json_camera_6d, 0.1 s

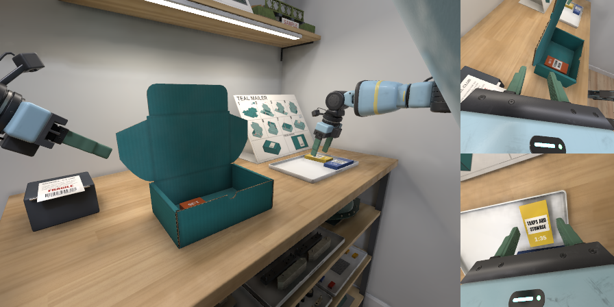R 366 -10 871, -14 88 45, 79 -17 59, 75. L -245 -9 390, 52 37 77, 78 17 -61, 44. Base. Camera 1086, -1 -96 -26
{"right": {"position": [0.366, -0.010, 0.871], "rotation": [-0.597, -0.444, 0.669, 0.790, -0.175, 0.588], "gripper": 0.075}, "left": {"position": [-0.245, -0.009, 0.390], "rotation": [0.354, -0.913, 0.205, 0.778, 0.166, -0.607], "gripper": 0.044}, "base": [0.000, 0.000, 0.000]}

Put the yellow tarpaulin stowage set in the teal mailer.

{"right": {"position": [0.363, 0.005, 0.878], "rotation": [-0.597, -0.445, 0.668, 0.789, -0.174, 0.589], "gripper": 0.075}, "left": {"position": [-0.245, -0.009, 0.390], "rotation": [0.354, -0.913, 0.205, 0.777, 0.166, -0.607], "gripper": 0.044}, "base": [0.000, 0.000, 0.000]}
